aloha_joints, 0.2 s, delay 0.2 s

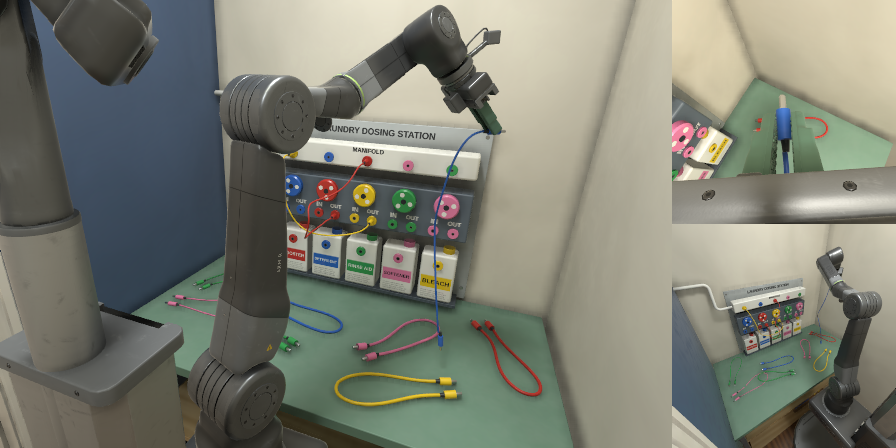R joints 20 17 48 -26 79 34, 509 -332 596, 37 -59 -72, -85 -53 -1, 11. Torso joints 416. Base. Camera -345 -300 663, 89 31 -35, 34 -94 4
[0.357, 0.292, 0.838, -0.445, 1.373, 0.599, 0.10, 0.416, 0.000, 0.000, 0.000]

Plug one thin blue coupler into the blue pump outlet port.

[0.155, 0.157, 1.059, -0.460, 1.302, 0.647, 0.00, 0.416, 0.000, 0.000, 0.000]
